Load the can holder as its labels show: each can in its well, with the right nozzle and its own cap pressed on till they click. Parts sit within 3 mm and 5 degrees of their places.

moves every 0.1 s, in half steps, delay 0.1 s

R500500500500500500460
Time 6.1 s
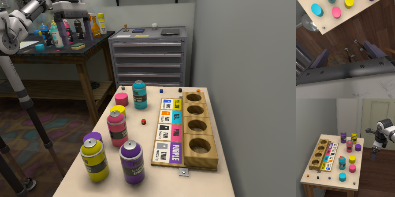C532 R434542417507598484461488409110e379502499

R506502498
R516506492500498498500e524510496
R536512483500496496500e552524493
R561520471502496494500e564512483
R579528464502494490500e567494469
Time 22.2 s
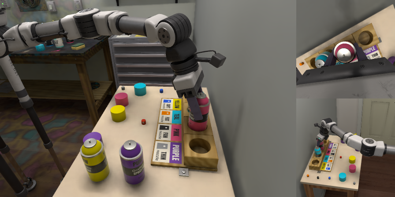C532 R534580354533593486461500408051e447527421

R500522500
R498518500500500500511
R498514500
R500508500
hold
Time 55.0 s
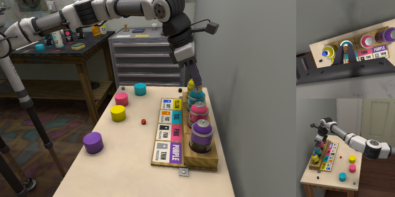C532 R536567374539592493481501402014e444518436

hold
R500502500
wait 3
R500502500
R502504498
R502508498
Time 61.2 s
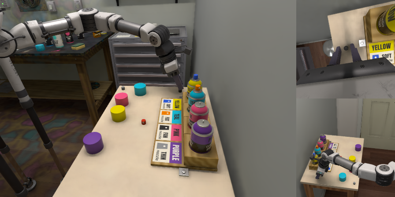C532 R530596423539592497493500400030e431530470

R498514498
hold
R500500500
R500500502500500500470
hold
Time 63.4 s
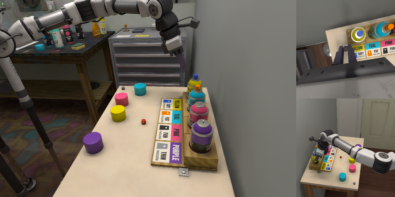C532 R531568404538592495488500401014e435517459

R506472392500510500500
R504478392500510500500
R504482390500510500500
R506488390500510498500
R504496394500508498500
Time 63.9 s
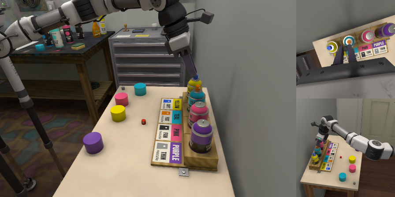C532 R532561375537592492478500402014e442514438

R504512412500506500500
R503526436500504500500
R503534466
R500532488
R500522498
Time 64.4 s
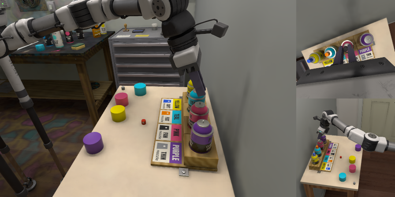C532 R533565354537592491474501404014e445518420

R500514500
hold
R500502502
hold
R500500500
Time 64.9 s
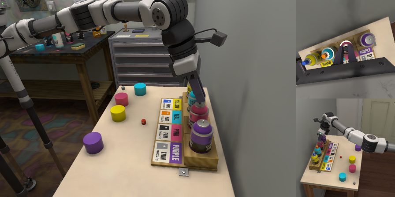C532 R533568354537592490474501404014e446519421

hold
hold
hold
R500502500
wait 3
R500502500
R500504500
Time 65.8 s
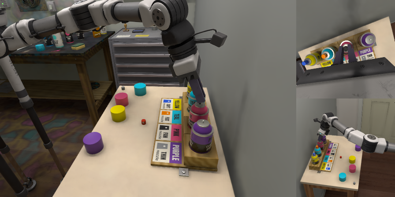C532 R533568354537592490474501404014e446520421

R500506500
R500508500
R500510500
R500512500
R500518500500500502500
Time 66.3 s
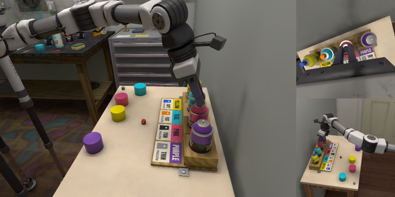C532 R533570354537592490474501404014e446520421

R500530500
R500542502502500504500
R500554502502502506500
R500556502
hold
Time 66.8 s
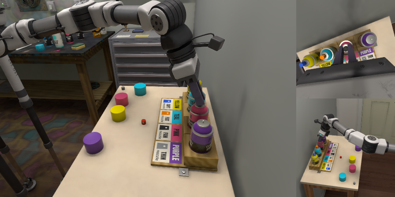C532 R533571354539592489473500404014e446521421

R500536500
R500520500502498504500
R502504500
R502490500500500500500
R502482500
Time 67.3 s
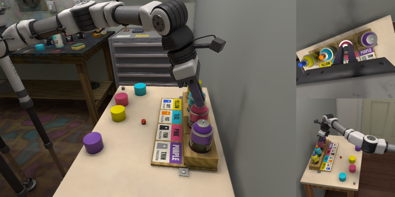C532 R533571354537592490473500404014e446521421

R500480500
R500490500
R500498500
hold
hold
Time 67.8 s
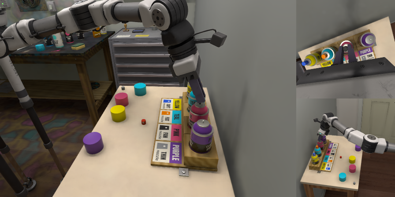C532 R533568354537592490473500404014e446520421

R500492500
R500488500
hold
hold
R500504498
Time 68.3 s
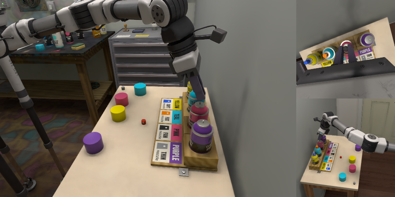C532 R533567354538592490473500404014e445519421

R500506498
R500506500
hold
hold
hold
R500506500
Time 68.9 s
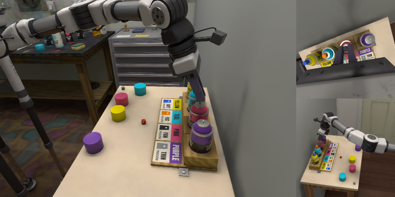C532 R533568354537592490473500404014e445519421

R500510500
R502510500
R502508500
R500510500
R500514500
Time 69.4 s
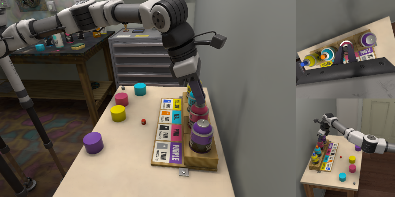C532 R534570354537592490473500404014e446520421

R500520500500500502500
R500528500502500504500
R500540502502500504500
R500554502502500506500
R500558502
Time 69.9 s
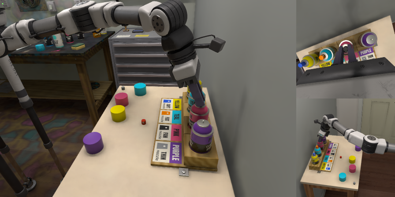C532 R533571354538592490473500404014e446521421

hold
R500542502502500506500
R500524502
R500506502502500504500
R502490502
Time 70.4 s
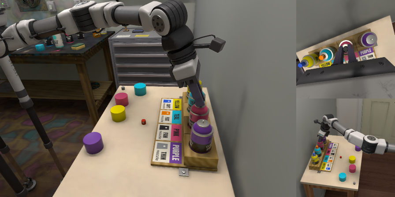C532 R533571354537592490473500404014e446521421

R502482500500500500500
R500480498
hold
R500498500
hold
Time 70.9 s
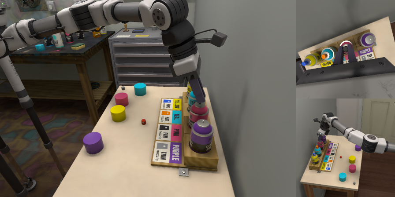C532 R533568354537592490473500404014e446520421

hold
hold
R500504502
R500506502
R500508500
R500510498
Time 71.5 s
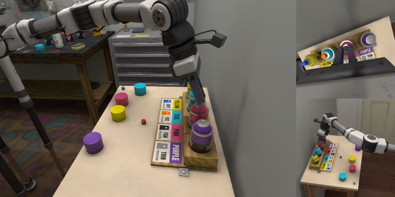C532 R534569354537592490473500404014e446520421

R500512498
R500512500
R500512502
R500508502
hold
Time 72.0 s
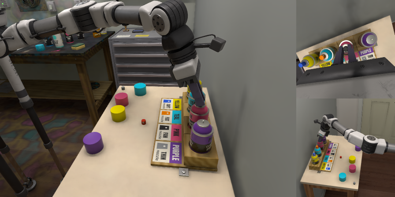C532 R533571354537592490473500404014e446521421

hold
R500502500500500500516
R500498500
R502496500
hold
R500500500
hold
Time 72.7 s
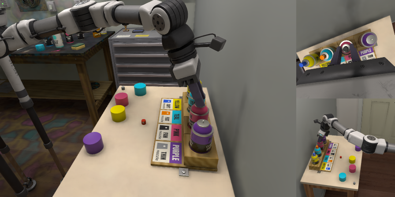C532 R534571354537592490473500404030e446521421

hold
hold
R502492500
R504484498
R506480498
R506480498
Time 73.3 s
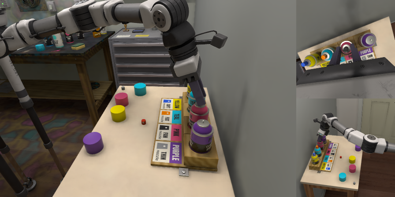C532 R534569354537592490473500404030e446520421

R504486498
R502492498500500500470
R502494500
hold
hold
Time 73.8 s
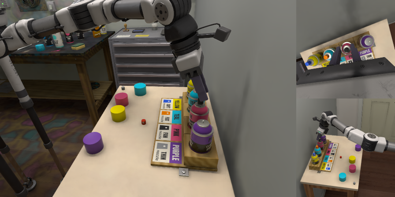C532 R535566353537592490473500404030e445519419

hold
hold
hold
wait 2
R498504500
R498510500
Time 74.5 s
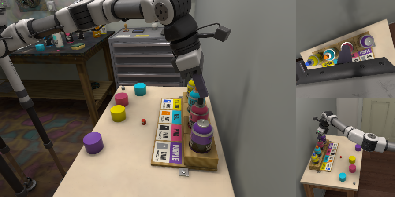C532 R535566353537592490473500404000e445519419

R500512500
R500514500
R500520500
R500530502502500502500
R500542502502500506500
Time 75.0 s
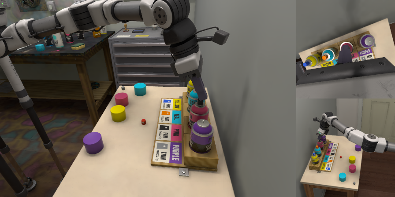C532 R535567353538592489473500404000e446520419

R500554502
R500558500
R500556502
R502544502
R502528502504500506500
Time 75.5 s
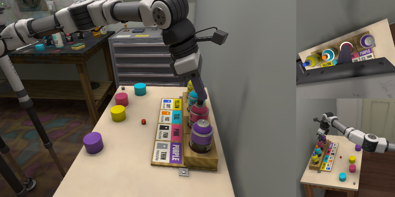C532 R534567353538592489473500404000e446520420

R502514500502500502500
R502500500500500500530
R502494500
R502492500
R498492500
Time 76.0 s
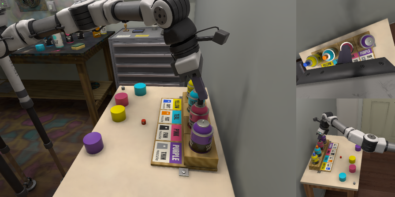C532 R535567353538592490473500404000e446520419

hold
hold
hold
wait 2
R498508500
R496516502
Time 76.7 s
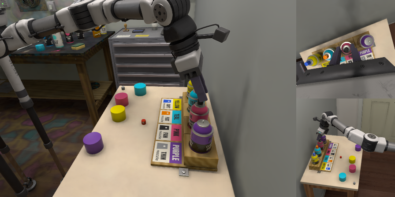C532 R535566353538592490473500404030e445519419

R496520502502500502500
R496518502
R496512500500500500500
R498506502
R500504500
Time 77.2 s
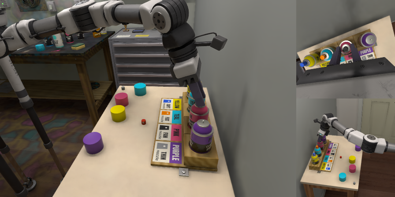C532 R534570354537592490473501404030e446520421

hold
hold
R500500500500500500470
hold
hold
hold
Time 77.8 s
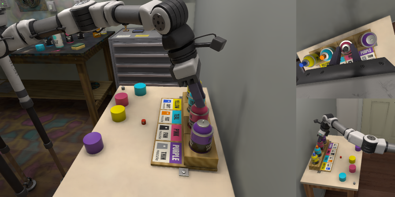C532 R534571354537592490473501404030e446521421

hold
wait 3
R500496500
R500492500
R500488500
R500486500
